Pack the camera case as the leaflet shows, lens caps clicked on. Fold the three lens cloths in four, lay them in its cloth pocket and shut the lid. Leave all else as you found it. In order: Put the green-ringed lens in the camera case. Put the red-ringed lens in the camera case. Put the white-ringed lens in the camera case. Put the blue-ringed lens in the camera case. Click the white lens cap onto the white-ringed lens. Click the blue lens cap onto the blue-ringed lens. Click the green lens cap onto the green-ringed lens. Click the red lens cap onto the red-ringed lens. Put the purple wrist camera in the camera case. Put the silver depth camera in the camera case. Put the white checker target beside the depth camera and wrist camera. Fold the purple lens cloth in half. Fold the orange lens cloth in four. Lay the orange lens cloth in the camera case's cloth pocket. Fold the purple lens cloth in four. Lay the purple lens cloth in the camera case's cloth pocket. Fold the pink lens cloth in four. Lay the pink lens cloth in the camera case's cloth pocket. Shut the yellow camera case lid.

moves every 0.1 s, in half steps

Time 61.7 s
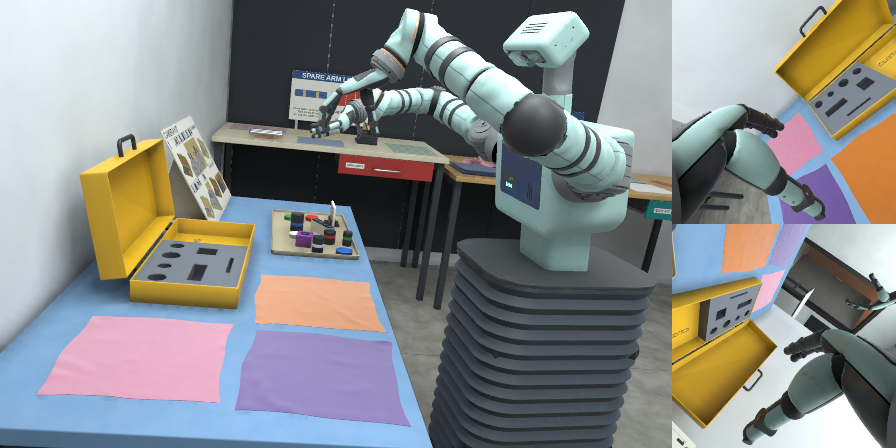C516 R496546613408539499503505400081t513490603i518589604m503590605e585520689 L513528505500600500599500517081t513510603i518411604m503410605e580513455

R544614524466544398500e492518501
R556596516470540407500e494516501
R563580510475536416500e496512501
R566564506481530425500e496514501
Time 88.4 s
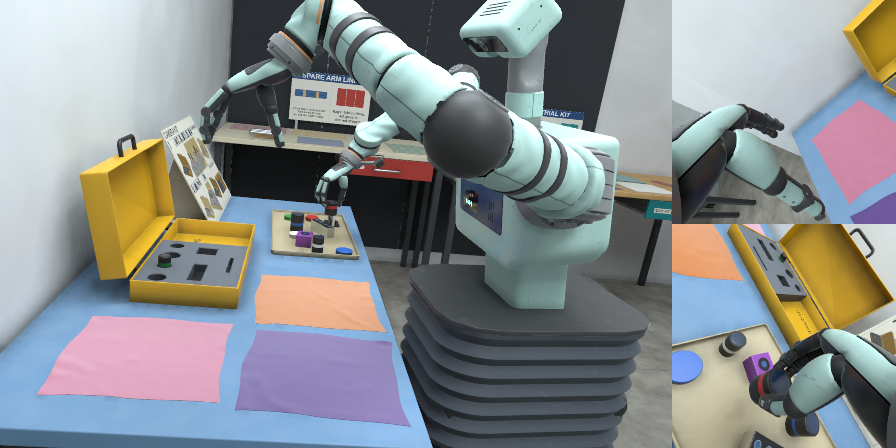C516 R510589614500600500411500455027t513517604i518557605m504557605e589503627 L475528444500600500599500517081t513510603i518411604m503410605e541513394

R464468453500502500500
R456484439500504500500e436470492
R451494432500504500500
R450496428
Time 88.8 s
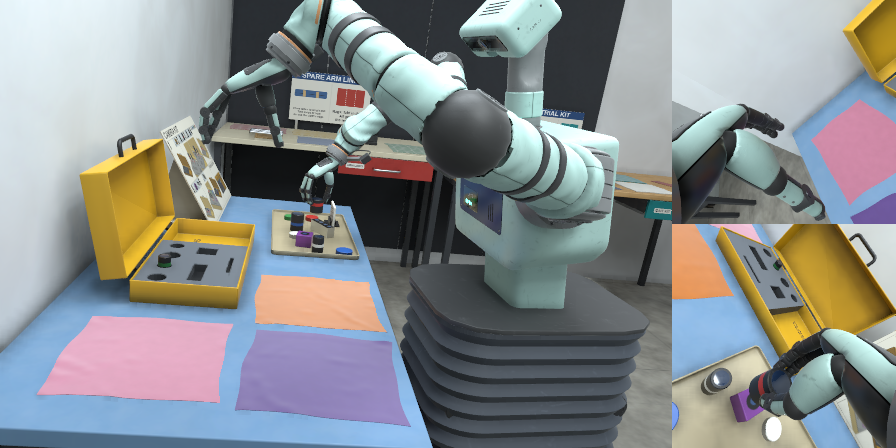C516 R501587603501600501410501457026t513518604i518557605m504557606e577496625 L474528444500600500599500517081t513510603i518411604m503410605e541513394

R450496426500502502500
R451496424498504502500e425498486
R451496424e442536508
R448496428500504502500
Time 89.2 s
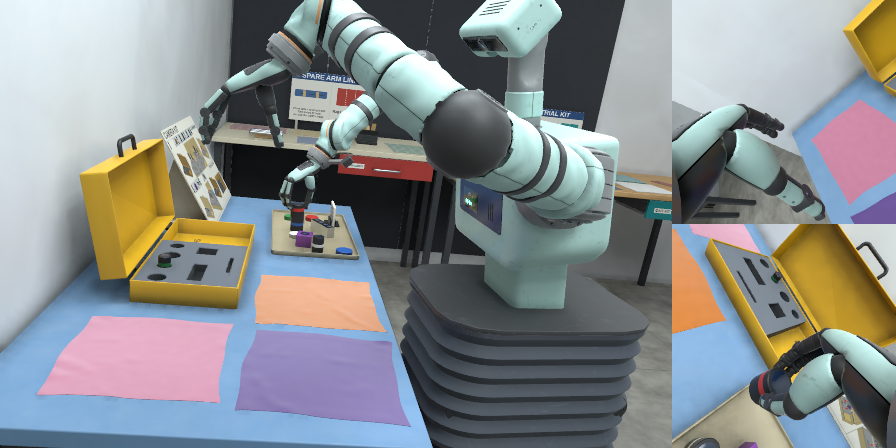C516 R488587585502600500409501459026t513518604i518557605m504557606e561497623 L475528444500600500599500517081t513510603i518411604m503410605e541513394

R447496431
R447492433499504504500
R447494433500506502500
R448494428502504502500
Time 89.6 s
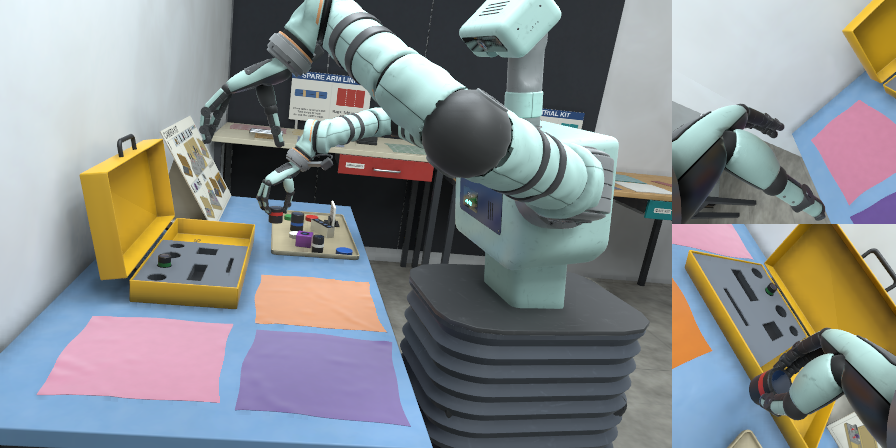C516 R477587572501600499407501462026t513518604i518557605m504557606e551531632 L475528444500600500599500517081t513510603i518411604m503410605e541513394

R447494423502502502500
R449496422502502502500
R451496424502502502500
R450494426502502502500
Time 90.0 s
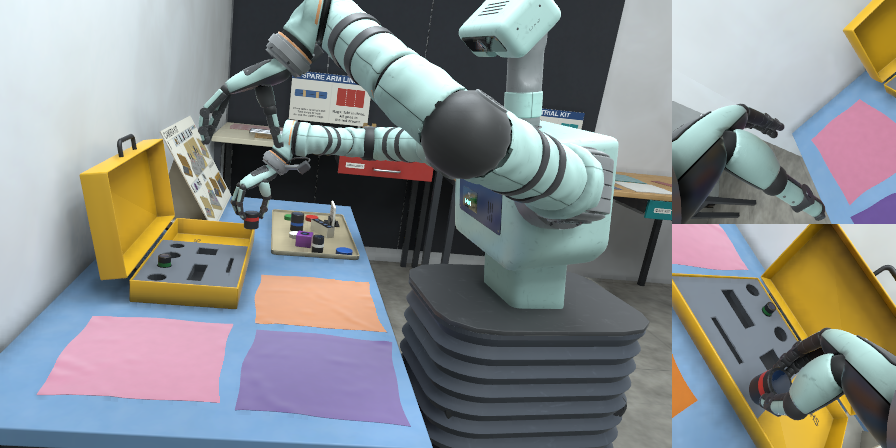C516 R464587554501600500406501465026t513518604i518557605m504557606e534548622 L474528444500600500599500517081t513510603i518411604m503410605e541513394

R450494428500502502500
R448496428500502502500
R449496426502502502500
R450496426502504502500
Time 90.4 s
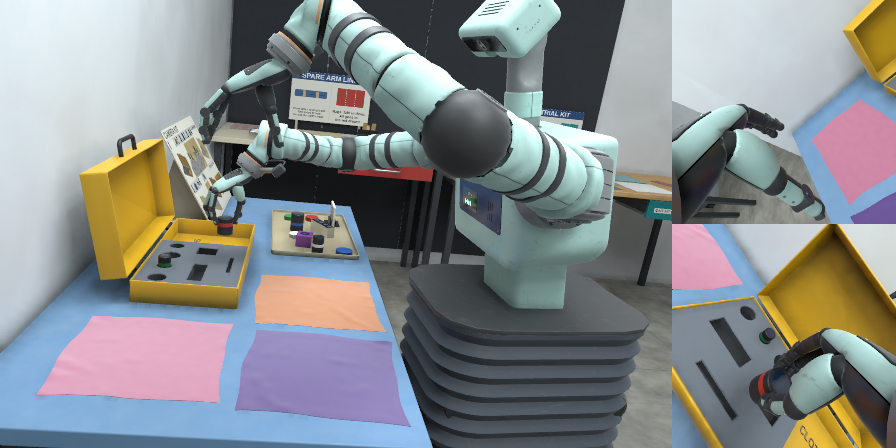C516 R451587538501600499405501468026t513518604i518557605m504557606e519554607 L475528444500600500599500517081t513510603i518411604m503410605e541513394

R450496428
R450494428502502502500
R450494428502502502500
R450494428502502502500
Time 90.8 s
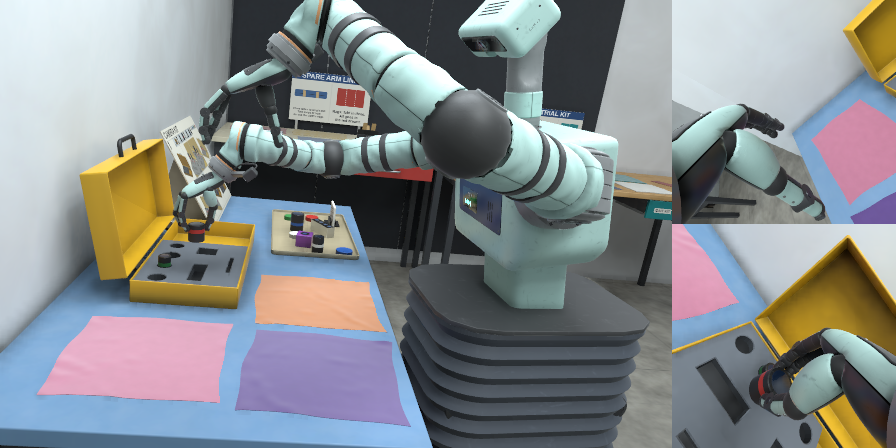C516 R440587522502600499405501470026t513518604i518557605m504557606e509556589 L475528444500600500599500517081t513510603i518411604m503410605e541513394

R450494428502502502500
R452498430501504504500
R458510441
R469524456
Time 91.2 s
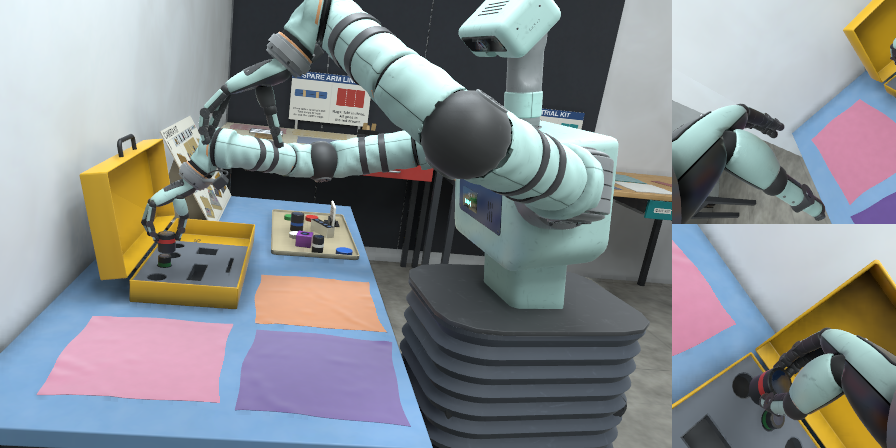C516 R429590508501600500404501473026t513518604i518557605m504557606e503555570 L475528444500600500599500517081t513510603i518411604m503410605e541513394

R484536475502500502500
R495542493
R500538500
R502528500t502520495m500492497
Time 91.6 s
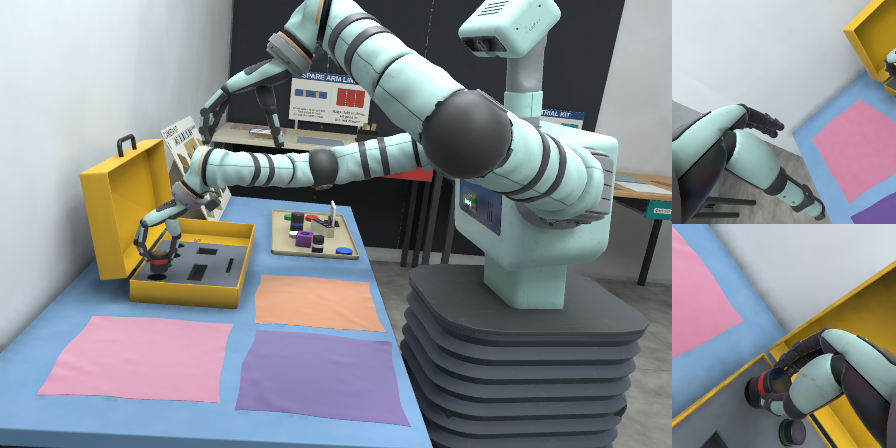C516 R427599506501600500404501473026t513518604i518557605m504557606e503558565 L475528444500600500599500517081t513510603i518411604m503410605e541513394

R502512500
R502500502500500502500
hold
R504496501
hold
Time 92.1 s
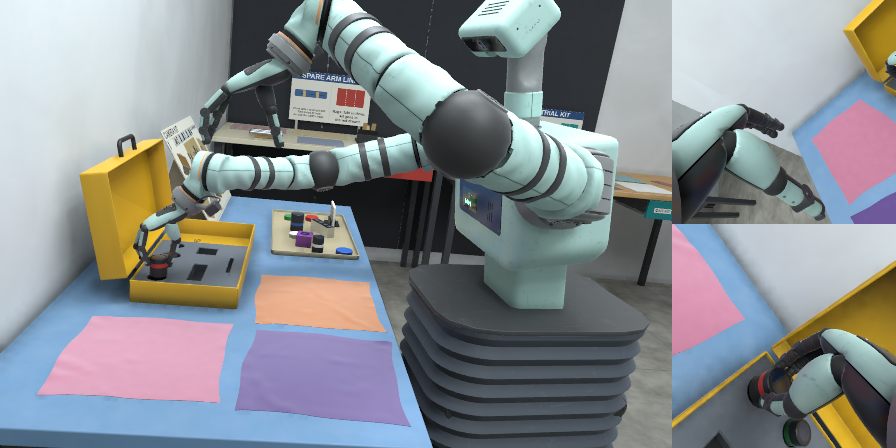C516 R427600506500600500404500473026t513518604i518557605m503557605e503559565 L475528444500600500599500517081t513510603i518411604m503410605e541513394

R502496502498500498500
R500498502497500495500
R499500504497500495500
R499500504497500495500
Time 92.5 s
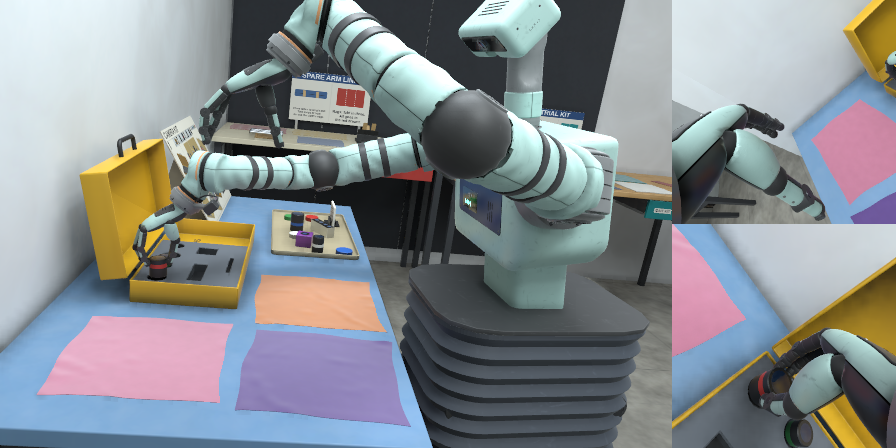C516 R427601506503600498404502473026t513517604i518557605m503557605e503559564 L475528444500600500599500517081t513510603i518411604m503410605e541513394

R499502504497500495500
R499504504
R502504502
R504504501
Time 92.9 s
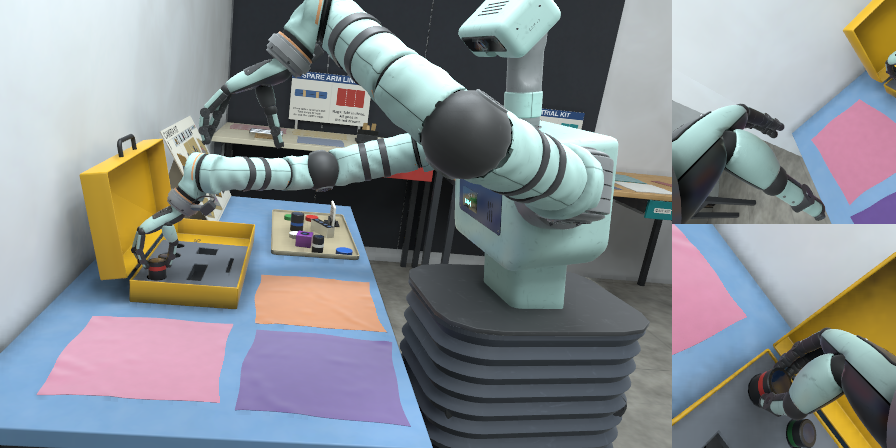C516 R426603507505600497404504473026t513517604i518557605m503557605e503559563 L475528444500600500599500517081t513510603i518411604m503410605e541513394

R504506501
R504508501
R504496501
hold
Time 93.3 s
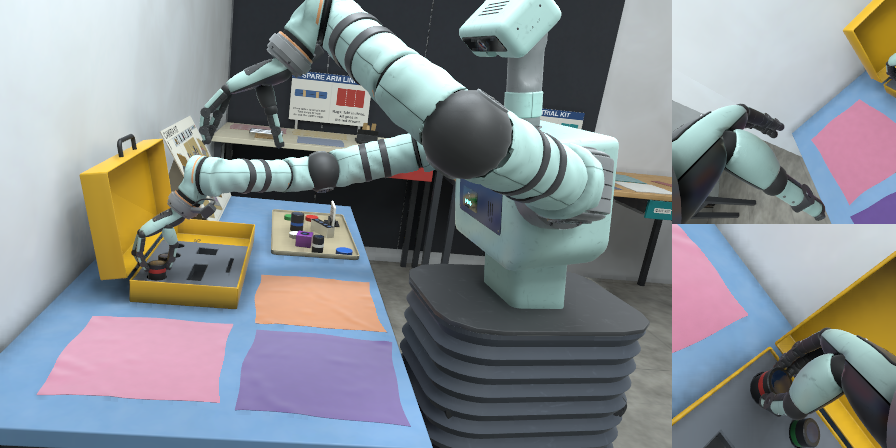C516 R426604507505600497404504473026t513518604i518557605m503557605e503559563 L475528444500600500599500517081t513510603i518411604m503410605e541513394

hold
hold
hold
hold
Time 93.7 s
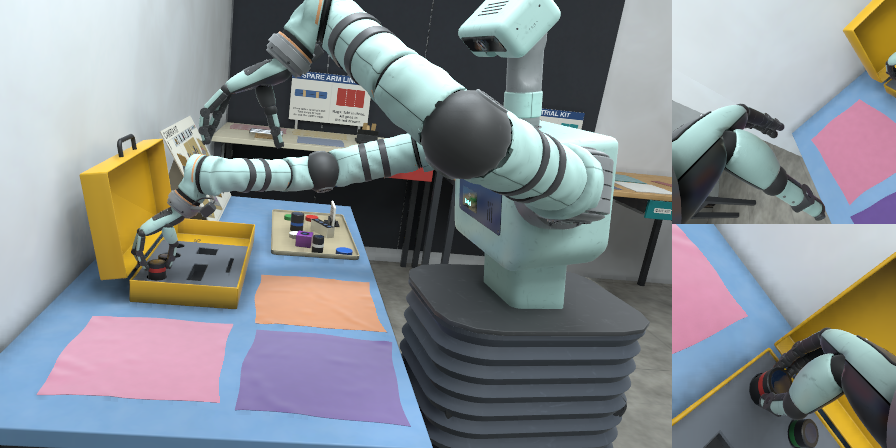C516 R426603507505600497404504473026t513518604i518557605m503557605e503559563 L475528444500600500599500517081t513510603i518411604m503410605e541513394

hold
hold
hold
R506494501501500504500
R506494499504502509500
